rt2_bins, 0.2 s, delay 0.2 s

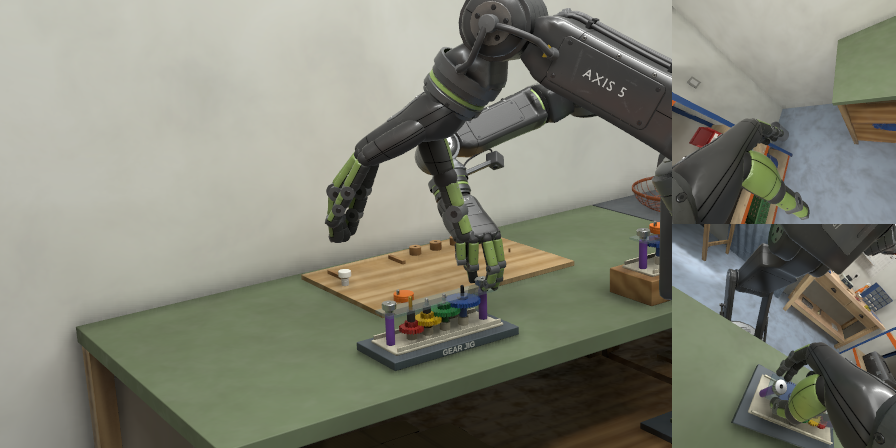R 399 -214 940, 0 0 -100, -70 71 0, 31, tips 15 24 124, 24 70 126, 7 70 125, -10 40 66, -21 39 60. L 313 475 1224, 0 0 -100, -100 0 0, 96, tips 15 12 123, 21 -106 124, 4 -106 125, -13 -107 122, -28 -104 102. Base. Camera 6 1472 1517, 34 -90 -26, -94 -34 -6

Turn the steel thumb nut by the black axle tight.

0 128 128 128 128 128 128 173 128 128 128 128 128 128 128 128 128 128 128 128 128 128 128 128 128 128 128 128 128 0 128 128 128 128 128 128 128 128 128 128 128 128 128 128 128 128 128 128
